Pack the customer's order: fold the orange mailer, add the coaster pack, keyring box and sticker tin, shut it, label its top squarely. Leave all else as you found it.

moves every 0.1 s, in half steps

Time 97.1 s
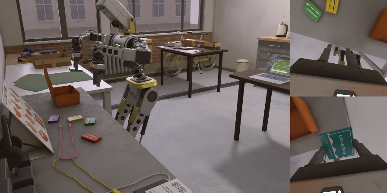C518 R362599730488599494462501593089e380542805 L423599614488599493447500585045e494552585

R501506457501498498500
R499512412503496495500
R500514393505496493500
R501514396503496495500
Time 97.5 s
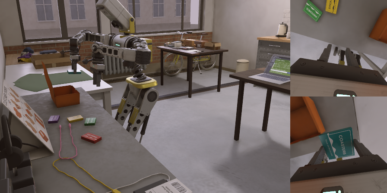C518 R362601715491600496460500592089e371539789 L423599613488599493447500585045e494552585

R501514399501496496500e464492390
R501514396501496496500
R501512396503496495500
R501512396503494495500
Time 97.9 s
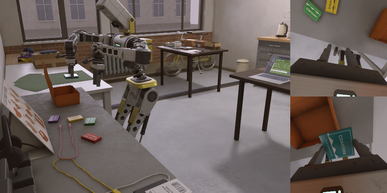C518 R363604693495600498458500591089e364539765 L423599614488599493447500585045e494552585

R500514398502494494500
R499516400501496496500
R489520403501496496500
R479530410502496497500
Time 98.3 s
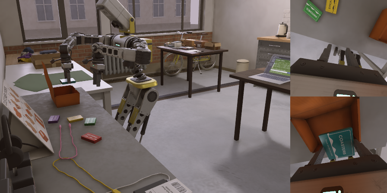C518 R362607670499600500455500589089e365543742 L423599614488599493447500585045e494552585

R473558440
R470584472
R477598494
R490598500
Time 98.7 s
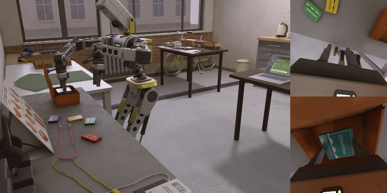C518 R357624662501600501454500589089e368553731 L423599614488599493447500585045e494552585

R496582502
R499558502
R499530502
hold
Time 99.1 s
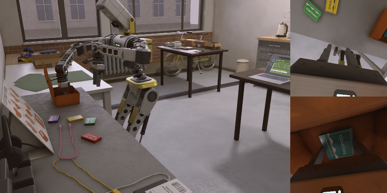C518 R357637662500600500454500589089e370560729 L423599614488599493447500585045e494552585

hold
hold
R500502500500500500521 L500500500500500500540
L500500500500500500540
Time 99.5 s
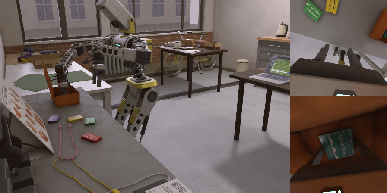C518 R357637662500600500454500589109e370560729 L423599614488599493447500585074e494552585

L500500500500500500540
L500500500500500500525
hold
hold
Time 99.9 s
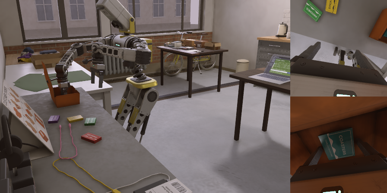C518 R357637662500600500454500589110e370560729 L423599614488599493447500585110e494552585

R502474501 L503504475499496502500
R503430502e490454510 L505514433494492505500
R507400505 L507520401493488507500
R509392508 L510522390492486509500
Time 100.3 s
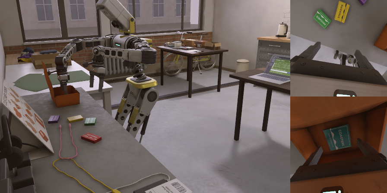C518 R358621663500600500454500589110e368552732 L424602598485598488441501581110e501552586

R508402527500500500500 L510522390492486509500
R508416552499502502500 L509522392492486509500
R507440578498504503500 L507522394492486509500
R508464595497504505500 L507522394490486508500
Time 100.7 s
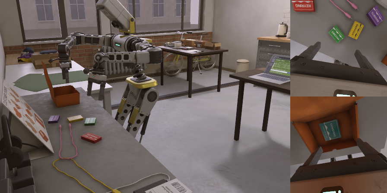C518 R360605676497600498455500589110e365542745 L426607574480596481433501574110e509552588

R506482604497504505500 L509520392490486508500
R506490608499504504500 L509520392492486509500
R506490608499504504500e511490612 L509520392490486510500
R504490607497504505500e521490611 L507522394490486510500
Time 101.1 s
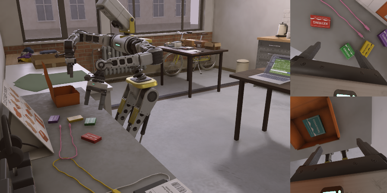C518 R361602699493600496458501591110e365539769 L429612551477593472425501567110e510553588

R506490608497504505500 L507522394492486509500
R506490608499506504500 L506522392492486509500
R506490608499506504500 L505520394490488508500
R504490607499504504500 L507520398490488508500e464508492
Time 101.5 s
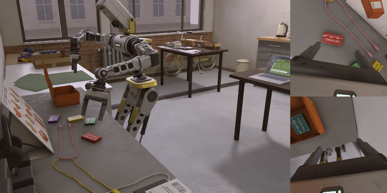C518 R362599722489599494461501592110e373540794 L431617527475590464419501559110e505556587

R504492583498502503500 L504514423493490507500
R502498540 L500504464
R499500509 L497502493
hold
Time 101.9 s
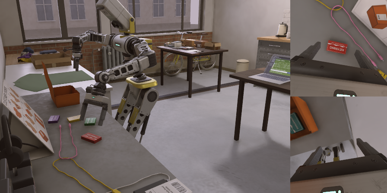C518 R363599730488599493462501592110e380542805 L431618520474588461417500556110e501556586

hold
hold
hold
hold
L495526494
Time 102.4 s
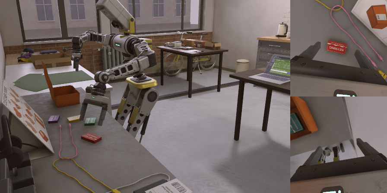C518 R363599730488599494462501592110e380542805 L431618520474588461417500556110e501556586

L492554487500502500500
L495570489
L499566494500502500500
L498554499
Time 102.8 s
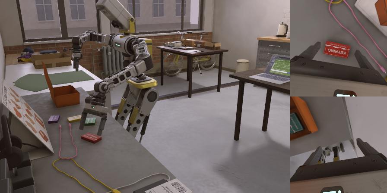C518 R363599730488599494462501592110e380542805 L430631518473588462418500557110e496561586

L498540499
L500522500
hold
hold
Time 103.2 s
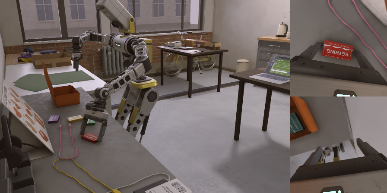C518 R363599730488599494462501592110e380542805 L430636518473588462418500558110e494563586

hold
hold
L500500500500500500477
hold
hold
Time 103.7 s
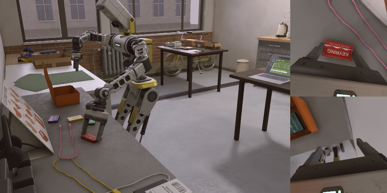C518 R363599730488599494462501592110e380542805 L430636518473588462418500558089e494563586

hold
L500492500
L500452500
L499408502
L496390509
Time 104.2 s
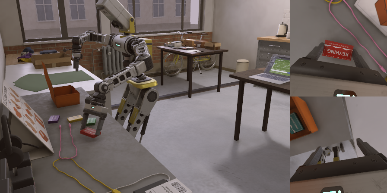C518 R363599730488599494462501592110e380542805 L430626518473588461418500557089e497560586

L490396522
L478424553500504500500
L466454581500508500500
L458480597500510500500
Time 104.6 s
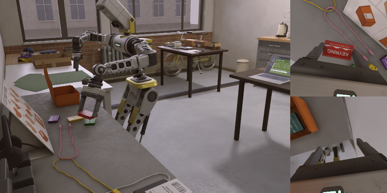C518 R363599730488599494462501592110e380542805 L425609529472588462420500560089e503555586

L456496603500510500500e507492500
L456502606502510501500
L455500605502510501500
L455500605501510498500
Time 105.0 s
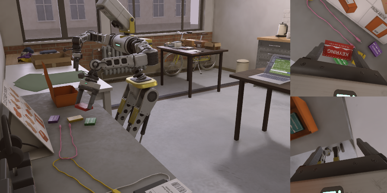C518 R363599730488599494462501592110e380542805 L416608552469588464424500566089e503554586

L455500605501510498500
L456500606502510501500
L456500606502510501500
L456498603500510500500e452506496
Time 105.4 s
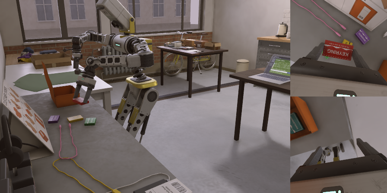C518 R363599730488599494462501592110e380542805 L406608575467588467429500571089e496556585

L456498603500510500500e441504498
L455498605500510500500e438506499
L455500605500510500500e430510503
L456500603501510498500e424514508
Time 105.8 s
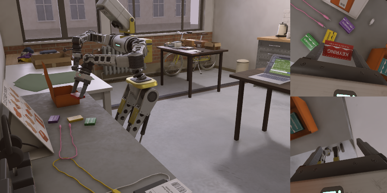C518 R363599730488599494462501592110e380542805 L396608597464588469435500576089e482558585

L456500603503510499500e419514515
L456500606502510501500e416508520
L456500606500510500500
L456498603500510500500
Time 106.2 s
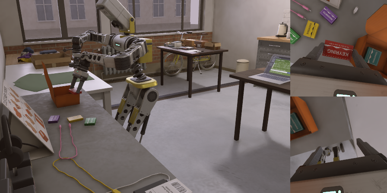C518 R363599730488599494462501592110e380542805 L387608620462588472441500580089e464560590

L456498603500510500500
L458498604500510500500
L456498606500510500500e417504554
L455498605500510500500e418500563
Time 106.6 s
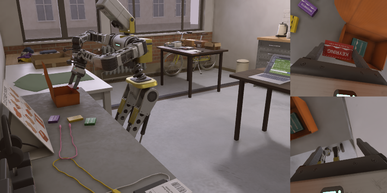C518 R363599730488599494462501592110e380542805 L377607643461588475447500585089e444562601

L456498603500510500500e425498567
L459500603502510501500
L463498593502510501500
L478500557
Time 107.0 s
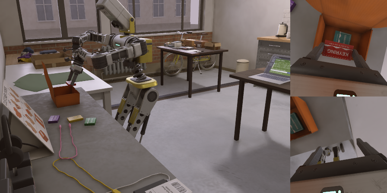C518 R362599730488599494462501592110e380542805 L368607665459588478453500588089e429563616

L491500520
hold
hold
hold
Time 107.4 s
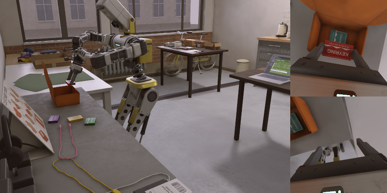C518 R363599730488599494462501592110e380542805 L367607667459588479454500589089e428563618

hold
hold
L468512483
L438528467
L434546465
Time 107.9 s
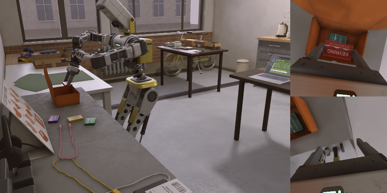C518 R363599730488599494462501592110e380542805 L360610664459589479453500589089e428564619

L450562473499500502500e495520514
L473574486e498526513
L491580496
L498566499
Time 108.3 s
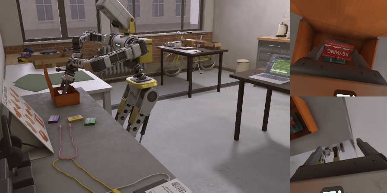C518 R362599730488599494462501592110e380542805 L353625660458588478453500588089e427570622

L501546498
L500524500
hold
hold
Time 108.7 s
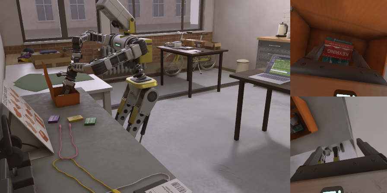C518 R363599730488599494462501592110e380542805 L353632660458588478453500588089e428573623

L502500501500500500521
hold
L500500500
hold
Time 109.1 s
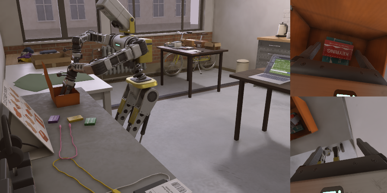C518 R363599730488599494462501592110e380542805 L354632660458588478453500589110e428573623

L500494500
L507456505
L517416507
L524400500e500448476
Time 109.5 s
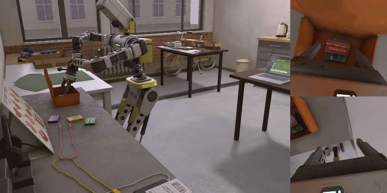C518 R363599730488599494462501592110e380542805 L356620661458588478453500589110e428569621

L528408488501500498500
L535436456504500491500
L544470426507500486500
L545496410509498484500
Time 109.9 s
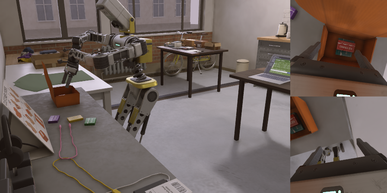C518 R363599730488599494462501592110e380542805 L364608650464591481453500588110e433562611

L544510407507498486500
L544516407507498486500e562496445
L544516407507500486500
L543514406507500486500
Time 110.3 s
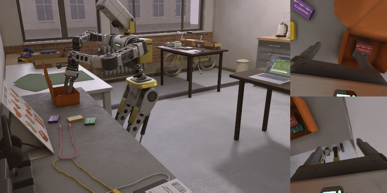C518 R363599730488599493462501592110e380542805 L374611630474596487453499588110e447562599

L543514406507498486500
L543514406507498486500
L544516407506498485500
L543514406506498485500
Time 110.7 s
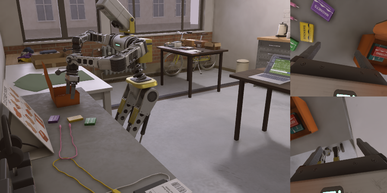C518 R363599730488599494462501592110e380542805 L384614609485598492452500588110e459562592

L543514406507500486500e541490482
L543514406507500486500
L544512407507498486500
L542512410507498486500
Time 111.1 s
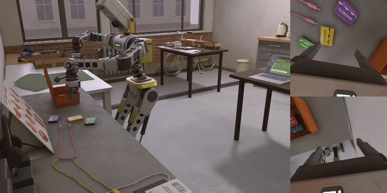C518 R363599730488599494462501592110e380542805 L393617589495600498451500587110e467561589

L537512418506498487500
L524508451
L509502484
hold
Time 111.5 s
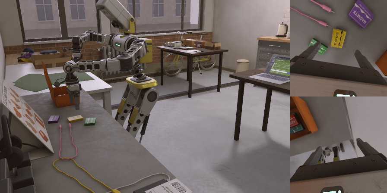C518 R363599730488599494462501592110e380542805 L397618580500600500451500587110e469561588

hold
hold
hold
hold
L498528496500500500468
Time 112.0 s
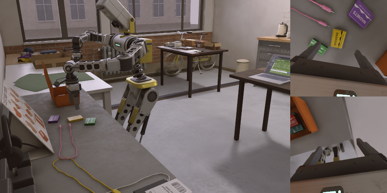C518 R363599730488599494462501592110e380542805 L397619580499600500451500587110e469561588

L496556492
L498570492501498498500
L499566494
L498554499
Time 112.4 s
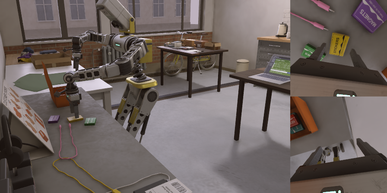C518 R363599730488599494462501592110e380542805 L397633578500600500450500587078e467566590

L498540499e492508504
L500522500
L500506500
hold
hold
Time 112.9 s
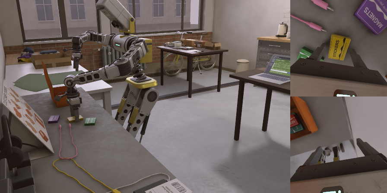C518 R363599730488599494462501592110e380542805 L397637578500600500450500586078e466567591

L500500500500500500473
hold
hold
hold
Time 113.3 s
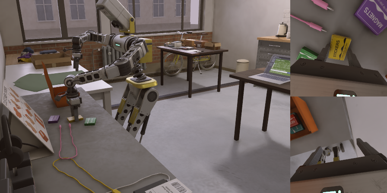C518 R363599730488599494462501592110e380542805 L397637578500600500450500586053e466567591

L500476500
L500432500
L498400503
L498392511
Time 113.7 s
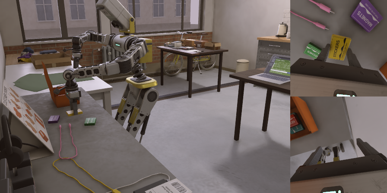C518 R363599730488599494462501592110e380542805 L396625579500600500450500586053e467563589

L489408534
L479434563
L470462586500502500500e473488508
L467484598e465494512
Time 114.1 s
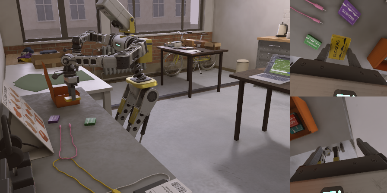C518 R362599730488599494462501592110e380542805 L392609591500600500450500587053e464558589

L467496601e457500517
L466498603500502500500e452502520
L466498603
L466498603
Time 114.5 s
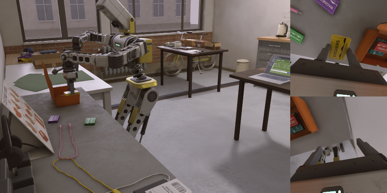C518 R363599730488599494462501592110e380542805 L385609613500600499451500587053e454558594

L466498603
L466498603500502500500
L467496601
L465496600502502501500e439494550
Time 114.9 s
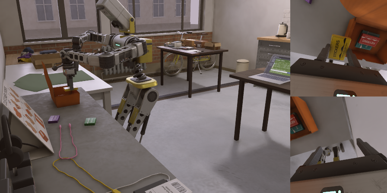C518 R362599730488599494462501592110e380542805 L378608635500600499452501588053e441560603

L464496602
L466498603500502500500
L467498601500502500500
L468496597
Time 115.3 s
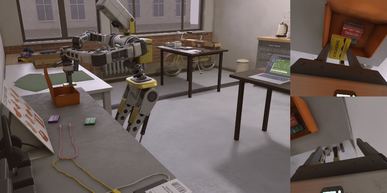C518 R363599730488599494462501592110e380542805 L370608658500600500453500588053e429559616

L475496572
L489498534
L498500506
hold
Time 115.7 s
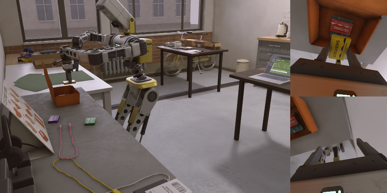C518 R363599730488599494462501592110e380542805 L367607667500600500453500588053e424559624

hold
L500500500500502500500
hold
hold
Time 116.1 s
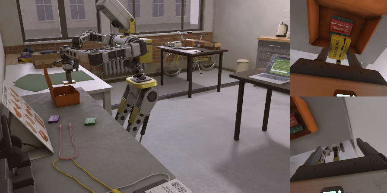C518 R363599730488599494462501592110e380542805 L367607667500600500454500589053e424559623

L466522482
L438548467
L449574472
L476584486e495530521
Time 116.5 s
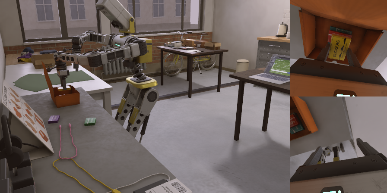C518 R362599730488599494462501592110e380542805 L357619662500600500454500589053e422562629

L492576494
L497556498
L500530500
L500508500
